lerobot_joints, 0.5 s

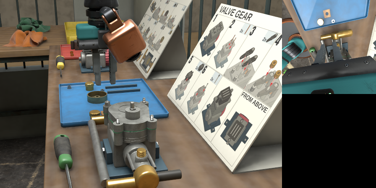R joints -22 -15 115 -1 80 109, 467 159 129, 0 -1 -100, 100 5 0, 21. Camera 395 -604 373, 19 92 -35, 98 -20 0
{"j1.pos": -21.7, "j2.pos": -15.2, "j3.pos": 115.3, "j4.pos": -0.6, "j5.pos": 79.9, "j6.pos": 108.7, "grip.pos": 19}

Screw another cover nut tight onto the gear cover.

{"j1.pos": -36.0, "j2.pos": -7.4, "j3.pos": 111.4, "j4.pos": -0.1, "j5.pos": 76.0, "j6.pos": 81.5, "grip.pos": 19}
